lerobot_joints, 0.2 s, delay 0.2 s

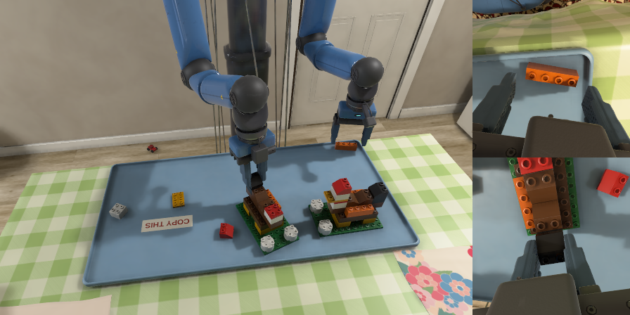R joints -21 11 103 0 -109 1, 469 -59 114, 10 4 -99, 34 -94 0, 30. L joints 9 -19 123 0 -105 156, 298 254 51, 1 0 -100, 25 97 0, 79. Torso joints 829. Base. Camera 975 -134 674, -72 5 -69, 10 99 -4
{"right_j1.pos": -21.1, "right_j2.pos": 11.4, "right_j3.pos": 102.9, "right_j4.pos": 0.2, "right_j5.pos": -109.1, "right_j6.pos": 1.5, "right_grip.pos": 32, "left_j1.pos": 9.3, "left_j2.pos": -18.6, "left_j3.pos": 123.2, "left_j4.pos": -0.2, "left_j5.pos": -105.0, "left_j6.pos": 156.2, "left_grip.pos": 84, "t1.pos": 828.8, "forward.pos": 0.0, "left.pos": 0.0, "turn_left.pos": 0.0}

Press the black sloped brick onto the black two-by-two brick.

{"right_j1.pos": -20.9, "right_j2.pos": 11.1, "right_j3.pos": 101.5, "right_j4.pos": 0.3, "right_j5.pos": -107.6, "right_j6.pos": 1.3, "right_grip.pos": 0, "left_j1.pos": 9.2, "left_j2.pos": -18.4, "left_j3.pos": 123.1, "left_j4.pos": -0.2, "left_j5.pos": -105.1, "left_j6.pos": 156.3, "left_grip.pos": 84, "t1.pos": 828.7, "forward.pos": 0.1, "left.pos": -0.1, "turn_left.pos": 0.0}
